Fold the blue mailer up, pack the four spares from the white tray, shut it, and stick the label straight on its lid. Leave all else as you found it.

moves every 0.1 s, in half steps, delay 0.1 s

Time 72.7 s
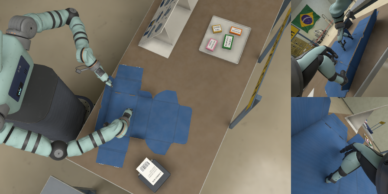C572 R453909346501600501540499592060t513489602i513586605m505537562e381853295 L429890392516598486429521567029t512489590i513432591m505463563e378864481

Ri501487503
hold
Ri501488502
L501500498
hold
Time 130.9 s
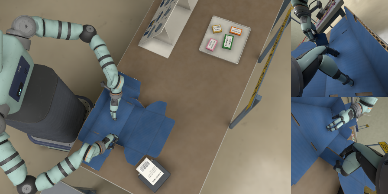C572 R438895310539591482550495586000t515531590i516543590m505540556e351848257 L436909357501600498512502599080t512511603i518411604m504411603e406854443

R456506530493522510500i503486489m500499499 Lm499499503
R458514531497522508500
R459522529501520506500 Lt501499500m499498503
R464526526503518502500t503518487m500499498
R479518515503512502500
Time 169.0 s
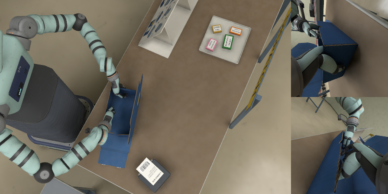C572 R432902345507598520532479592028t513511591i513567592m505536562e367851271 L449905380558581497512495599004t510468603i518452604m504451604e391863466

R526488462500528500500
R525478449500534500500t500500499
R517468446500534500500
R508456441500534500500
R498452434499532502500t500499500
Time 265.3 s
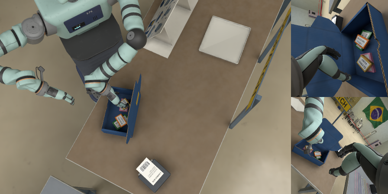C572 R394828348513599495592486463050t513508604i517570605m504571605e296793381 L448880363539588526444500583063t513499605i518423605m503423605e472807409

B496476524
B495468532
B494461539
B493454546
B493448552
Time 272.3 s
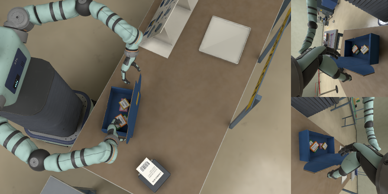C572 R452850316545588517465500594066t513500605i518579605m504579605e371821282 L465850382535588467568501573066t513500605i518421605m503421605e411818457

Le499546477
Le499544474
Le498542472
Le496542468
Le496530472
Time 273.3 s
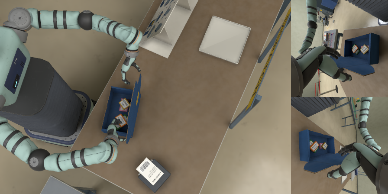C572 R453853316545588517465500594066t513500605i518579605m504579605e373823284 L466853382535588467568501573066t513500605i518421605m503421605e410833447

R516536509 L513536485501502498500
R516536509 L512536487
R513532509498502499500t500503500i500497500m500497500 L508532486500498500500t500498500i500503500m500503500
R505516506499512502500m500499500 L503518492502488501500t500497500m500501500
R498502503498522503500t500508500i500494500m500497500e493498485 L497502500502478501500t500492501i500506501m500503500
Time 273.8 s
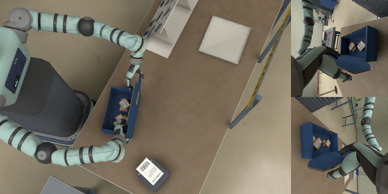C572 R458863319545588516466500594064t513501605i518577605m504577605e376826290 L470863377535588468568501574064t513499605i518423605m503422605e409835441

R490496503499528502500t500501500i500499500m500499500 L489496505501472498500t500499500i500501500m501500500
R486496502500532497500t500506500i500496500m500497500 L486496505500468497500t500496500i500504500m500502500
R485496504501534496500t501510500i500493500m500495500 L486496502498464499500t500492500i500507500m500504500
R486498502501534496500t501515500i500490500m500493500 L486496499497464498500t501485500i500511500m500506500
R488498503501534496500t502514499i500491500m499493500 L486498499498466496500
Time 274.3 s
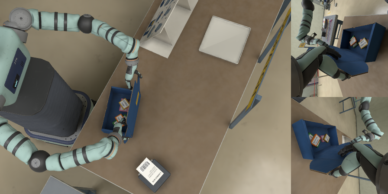C572 R456864319548588502495501600051t512509605i517570605m504576605e367827278 L468863378543588480543500590053t512493605i518430605m504424605e406842452

R487498508501536498500t502512498i500493499m499491499 L486498499500466497500t502485498i500509499m500509499
R490498510501536498500t502507499m499491499 L487498498498464499500t502489498i500506499m499509499
R491498509500534500500t501504500i500498500 L488498496500464500500t502493498m499508499
R491496509502534501500t501499500i500501500m499496500 L488498493499466502500t501499500i500499500m500503500
R492496511502536501500t501496501i500503501m499499501e502474497 L489498492499466502500t501504501i500495501m500501501
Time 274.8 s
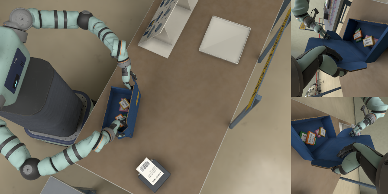C572 R454864320547587486528500596033t512518604i517561605m504566604e362823272 L465863378549587495511500599030t512480603i518441605m504434604e404845457

R492496511500536503500t501495501i500505501e504472501 L489498492500464503500t501507501i500493501m500499501
R492496511502534504500t501499501i500501501m499499501 L488496493500464503500t501503501i500497501m500501501
R492496511503532502500t502500500m500499500 L488496493498468503500t502502500
R492498511503530502500i500496500m499498500 L489498492498472503500t502499500i500503500m499502500
R492498511503524502500t502504500 L489498492498478503500t502495500m499501500
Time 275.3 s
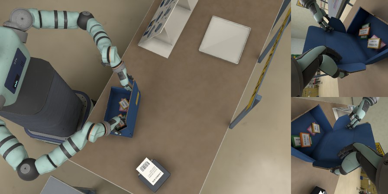C572 R452864322539588474556500583038t511514605i517564606m504564605e363818273 L462863377546588509479501598038t511487605i518435606m504436605e405845456

R492498511504516501500t502511499i500494499m500497500 L488498493498484503500t502489499i500506499m500502500
R490498510t503517497i500491498m500496499 L488498496t503483497i500509498m500503499
R489498509500498500500t503516497i500492498 L487498498500502500500t503484497i500509498m500504499
R487498508498490499500t502515496i500492498m500494499 L487498498500510497500t502485496i500509498m500506499
R487498508500486497500t501508498i500496499 L487498498501514496500t501492498i500504499
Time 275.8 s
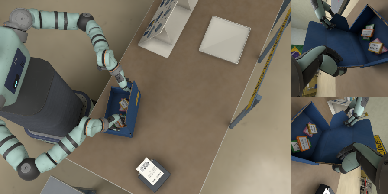C572 R450864325536589473562499578019t513526603i517554604m504560604e363818272 L460864375544589511472501596018t513474603i518446604m504440604e404846456

R489498509500484497500t501507498i500497499 L486498499501516496500t501493498i500503499
R490496507498484496500t501506499i500498500m500498500 L486496499500516497500t501494499i500502500m500502500
R491496506500490497500t502509498i500496500m500497500 L490496500498510499500t502492498i500504500m500504500
Ri500496500m500496500 L496498499500504500500t502491498i500504500
Rt501508497i500496499m500496499 Li500504499m500504499
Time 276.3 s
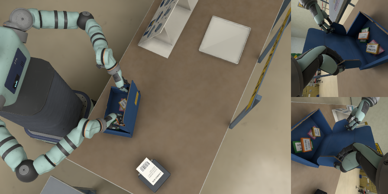C572 R448864326542588477552498585007t513532602i517548603m504554604e361819271 L457864375547588506484502599006t513468602i518452603m504446604e404847458

Rt501505499i500498500m500497500 L497496500t501495499i500502500m500503500
Rt501507498i500497499m500497499 Lt501494498i500503499m500503499
R496498502m500498500 L494498501498500499500t501493498
R481506506500498493500t501509497i500495499m500497500 L479506502496502492500t501492497i499505498m500503499
R463516510500496483500 L462514504493504485500i499504499m500502500
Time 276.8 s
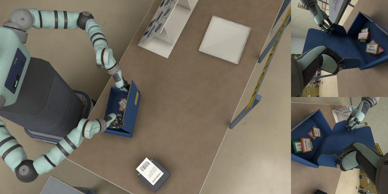C572 R447865326542588477552497585001t513534602i517546603m504550603e360819270 L457864375548588505484503599001t513465602i518454603m504450603e403848459

R456522510500494476500 L455522507491506479500t502492497m500502500
R457528508500494473500t502509497i499494498m500498499 L457526508490506473500t502491497i500505499
R460532508498494472500t502510497 L461532509491504471500m500502500
R462534507498496469500 L464534508491504471500t502490497i500506498
R466538505499498467500i500493497m500498500 L466538510490502470500m500502500
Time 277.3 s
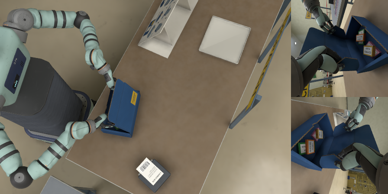C572 R437872328563575479546486588000t512535602i517546604m504548603e348834264 L447871377567574496491514599000t513465602i517454604m504452604e391862468

R470540503499498467500t503511496 L470540510491502469500t502490496
R473542503498498466500 L475542511491502469500t502489496i500507498m500503499
R476542500496500468500 L479542509492502470500
R484528498497500480500m500497499 L486526505495500479500
L495508504m500504499
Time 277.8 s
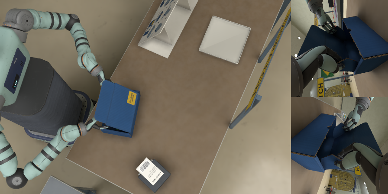C572 R430882329582553479539476589000t512535603i517545604m504548604e333856266 L440881379584553489498524597000t512465603i518455604m504452604e374876472

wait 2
Lt503488495i499507497
hold
L500498500
L500500500
hold
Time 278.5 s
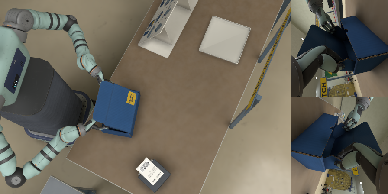C572 R430882329583552479538475589000t512535603i517545604m504548604e333857267 L440882379585551489498524597000t512465603i517455604m503452604e374876472

L500498500
hold
Rt504512495m500497499
Rt502506498i500496499m500498500
Rt499500500i500500501m500499500
Rt500499500i500501500m500501500
Rt500499500i500502500m500502500
Rt501499500i500503500m500503500
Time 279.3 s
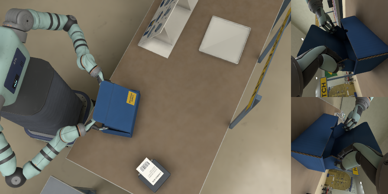C572 R430882329583552479538475589002t511533603i517546604m503549604e333857267 L440882379585551489498524597000t512465603i517455604m503452604e374876472

Rt501498500i500503500m500503500
Lt504487495
Rt501499499
Rt502501499
hold
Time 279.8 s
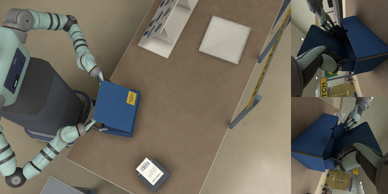C572 R430882328583552479538475589009t511529603i517549604m503552604e333857267 L440882379585551489498524597000t512465603i517455604m503452604e374876472

R486490502t502496500i500505500m500504500
R462478502t502493501i500506501
R442468495t502491501i500508501m500506501
R435462480t501492501i500507501m500505501e452466467
R445464457500502500500t500494501i500507501m500506501e448450462
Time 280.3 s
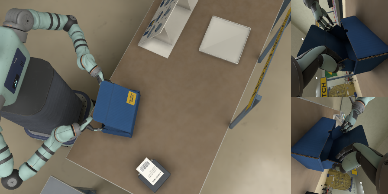C572 R421877328583552479538475589022t513522604i518556605m503557605e325852262 L440882379585551489498524597000t512465603i517455604m503452604e374876472

R465470430503504502500t499495500i500506500m500506500
R485472432511508505500m500504500
R498464459519514511500t500494500i500506500m500505500
R505460484521518515500t500496500i500504500m500503500
R507458498523520517500t500493500i500506500m500506500
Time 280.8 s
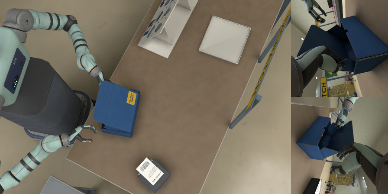C572 R415869314577560478547469583038t513514604i518565605m503564605e317839255 L440882379585551489498524597000t512465603i517455604m503452604e374876472

R507458500525520516500t500496500i500503500m500504500
R507460500525520516500t500493500i500507500m500507500
R506460502524520515500t500497500i500504500m500503500
R506460502523518517500t500493500i500507500m500507500
R506460502524518518500t500497500i500503500m500503500
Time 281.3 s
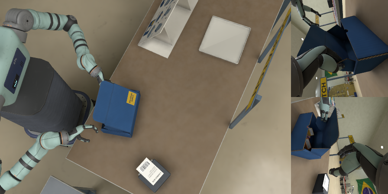C572 R416859314563576481567461563052t513507604i518572605m503572605e323833254 L440882379585551489498524597000t512465603i517455604m503452604e374876472

R507460500525520516500t500492500i500507500m500507500
R508462503524520515500t500496500i500503500m500503500
R510464507524520515500t500492500i500507500m500508500
R519470521525520516500t500496500i500503500m500504500
R530480544525518516500t500493500i500507500m500508500 Lt505487494
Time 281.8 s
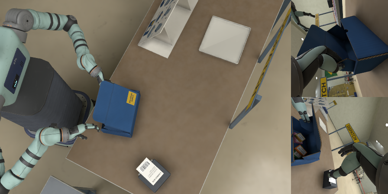C572 R419850315547588490583460539070t512498605i518580605m503580606e332830256 L440882379585551489498524597000t512465603i517455604m503452604e374876472

R539488565523518517500t500496500i500504500m500504500
R544494582521518515500t500494499i500506499m500507500
R548498590522518514500
R548498590524518515500i500503499
R547498589524518515500
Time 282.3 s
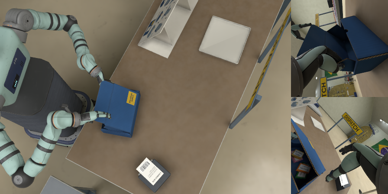C572 R431849335532595504593468515081t512491604i518588605m503589606e358836272 L440882379585551489498524597000t512465603i517455604m503452604e374876472

R547500589522518514500
R539504583521516513500
R528510570519514511500
R509520549514510508500
R487526525
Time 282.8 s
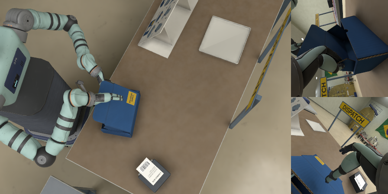C572 R441851358521596518598480496081t512490603i518588605m503589606e373839290 L440882379585551489498524597000t512465603i517455604m503452604e374876472

R481522506 Lt503494498i500503499m500502499
R488510499501500498500 Lt501500500i500500501m500501500
Lt500501500i500499500m500499500
Lt500501500i500498500m500498500
Lt500501500i500497500m500497500
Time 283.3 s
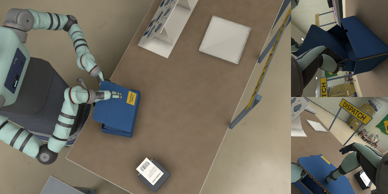C572 R439855360521596520598480494081t512490603i518588605m503589606e372841290 L440882379585551489498524597002t512467603i517454605m503451605e374876472

Lt501502500i500496500m500497500
hold
Rt501499500 Lt501501499
Rt500499500
Lt502500499
